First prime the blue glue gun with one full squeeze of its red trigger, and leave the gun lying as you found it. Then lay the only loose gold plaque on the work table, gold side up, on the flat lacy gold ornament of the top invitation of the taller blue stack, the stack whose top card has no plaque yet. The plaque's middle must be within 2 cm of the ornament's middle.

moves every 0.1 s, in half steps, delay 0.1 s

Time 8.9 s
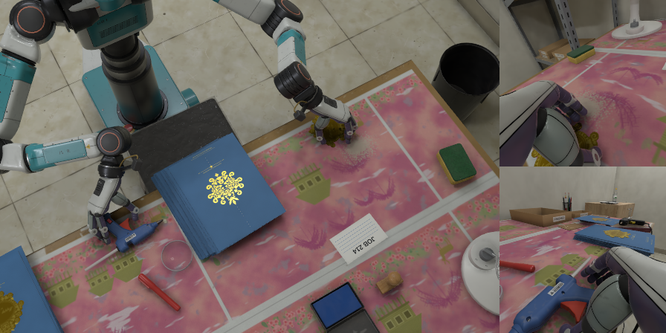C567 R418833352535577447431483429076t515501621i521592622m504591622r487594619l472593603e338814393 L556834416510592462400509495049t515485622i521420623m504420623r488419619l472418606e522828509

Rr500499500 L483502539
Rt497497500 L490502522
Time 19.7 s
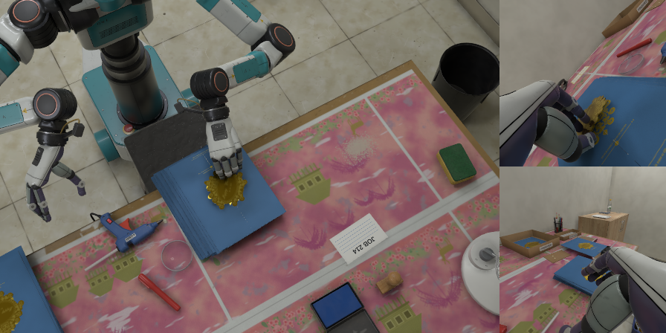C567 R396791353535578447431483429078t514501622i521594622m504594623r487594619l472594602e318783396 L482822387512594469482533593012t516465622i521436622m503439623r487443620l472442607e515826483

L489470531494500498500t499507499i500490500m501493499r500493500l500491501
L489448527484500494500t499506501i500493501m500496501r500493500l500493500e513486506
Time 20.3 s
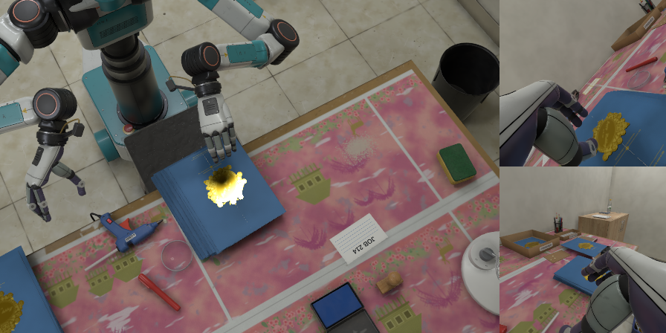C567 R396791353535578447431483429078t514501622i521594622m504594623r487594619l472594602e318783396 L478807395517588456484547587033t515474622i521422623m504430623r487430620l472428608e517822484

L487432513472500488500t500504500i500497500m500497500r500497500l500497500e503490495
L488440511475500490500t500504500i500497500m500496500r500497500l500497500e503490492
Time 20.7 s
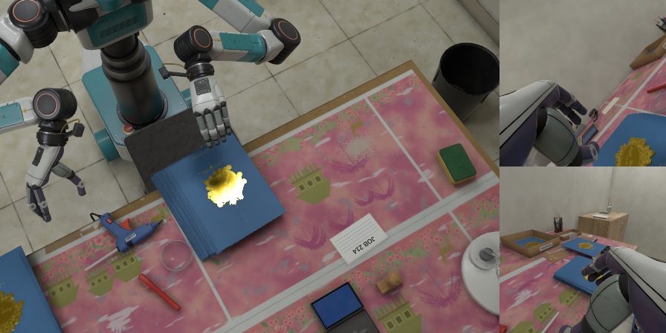C567 R396791353535578447431483429078t514501622i521594622m504594623r487594619l472594602e318783396 L476793397524576440489564576043t515479622i521417623m504425623r487425620l472423607e518820483

L495478504491500496500t500511500i500490499m500490500r500490500l500492498
Lt500511500i500490498m500489500r500490500l500492498
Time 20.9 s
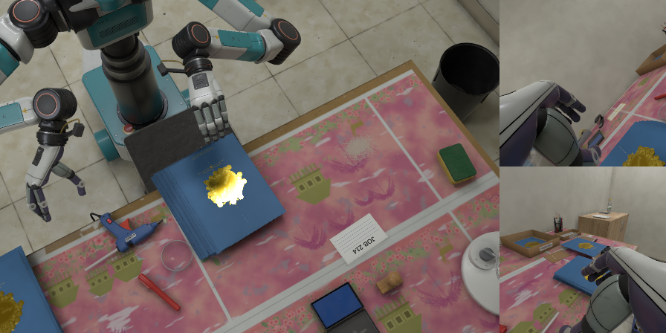C567 R396791354535578447431483429078t514501622i521594622m504594623r487594619l472594602e318783396 L476789397525572436490568573054t515485622i521411623m504420623r487419620l472418606e518819482

Lt500508500m500492500r500492500l500492498
Lt500505500i500497499
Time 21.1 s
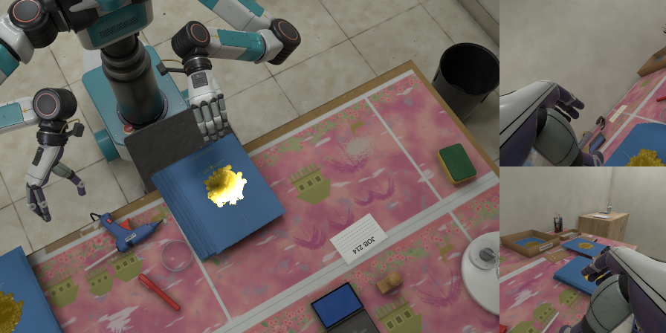C567 R396791353535578447431483429078t514501622i521594622m504594623r487594619l472594602e318783396 L475789397526572435490568572068t515492622i521405622m504413623r487413620l472413605e518819482

Li500501500
hold
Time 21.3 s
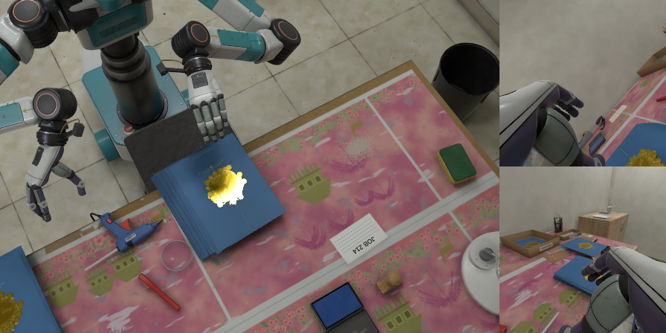C567 R396791353535578447431483429078t514501622i521594622m504594623r487594619l472594602e318783396 L475789397526572435490568572073t515494622i521403621m504410623r487410620l472409604e518819482

Li500502501
Li500502501
Li500503501
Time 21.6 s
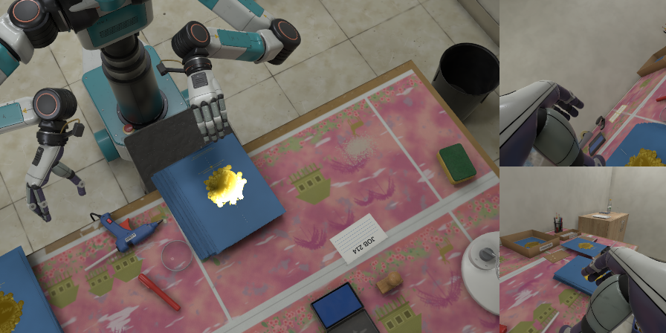C567 R396791353535578447431483429078t514501622i521594622m504594623r487594619l472594602e318783396 L475789397526572436490568572072t515495622i521405621m504410623r487410620l472409604e518819482

Li500503501
Li500503501
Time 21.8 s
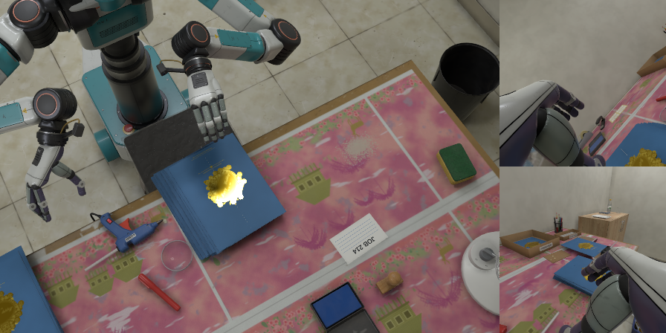C567 R396791353535578447431483429078t514501622i521594622m504594623r487594619l472594602e318783396 L475789397526572436490568572072t515495622i521407622m504410623r487410620l472409604e518819482

hold
hold
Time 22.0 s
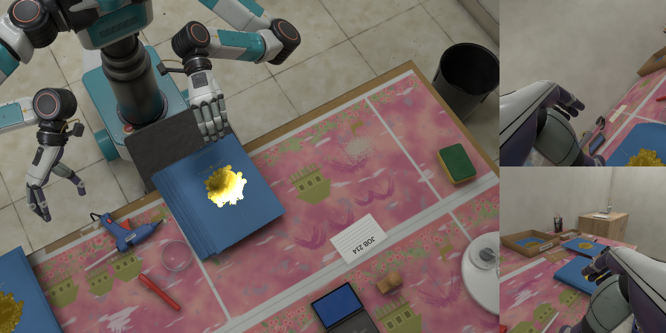C567 R396791353535578447431483429078t514501622i521594622m504594623r487594619l472594602e318783396 L475789397526572436490568572071t515495622i521409622m504410623r487410620l472409604e518819482

hold
hold
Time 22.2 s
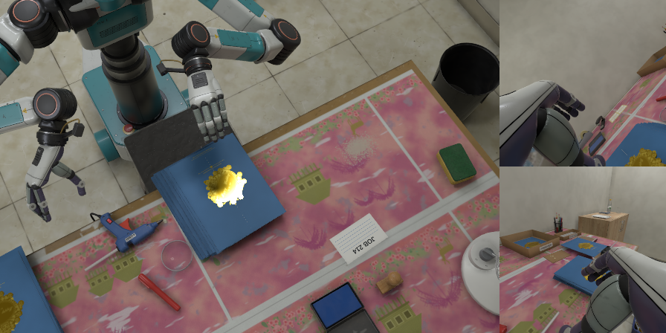C567 R396791353535578447431483429078t514501622i521594622m504594623r487594619l472594602e318783396 L475789397526572436490568572070t515495622i521410623m504410623r487410620l472409604e518819482

hold
hold
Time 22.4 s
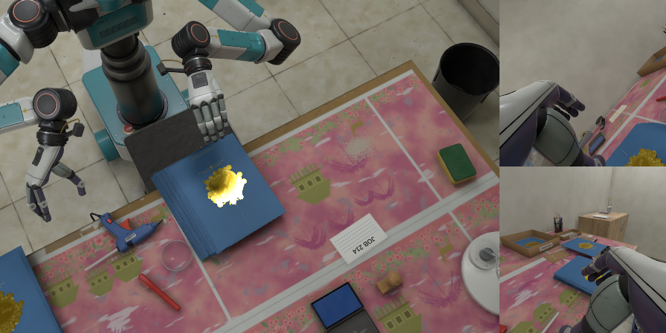C567 R396791353535578447431483429078t514501622i521594622m504594623r487594619l472594602e318783396 L476789397526572436490568572070t515495622i521410623m504410623r487410620l472409604e518819482

done
